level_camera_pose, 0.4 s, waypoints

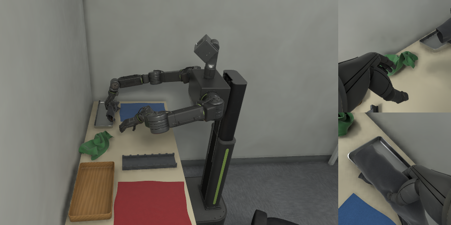R -344 1004 1619, 38 93 0, -90 37 -24, 8, tips 14 31 103, 17 53 105, 3 51 105, -10 50 102, -23 49 92. L -191 949 1314, -16 96 22, 98 14 14, 60, tips 13 -3 104, 18 -76 106, 3 -76 105, -10 -76 102, -24 -77 91. Base. Camera 1069, 4 52 85, 100 -7 0
R414751655538593500410537476008t500500500i500500500m500500500r500500500l500500500 L452737578484596522598514514060t500500500i500500500m500500500r500500500l500500500 B500500500

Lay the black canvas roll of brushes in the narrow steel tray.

R410752654531595499408530473000t500511496i500491497m500497499l499500500 Ll500499500
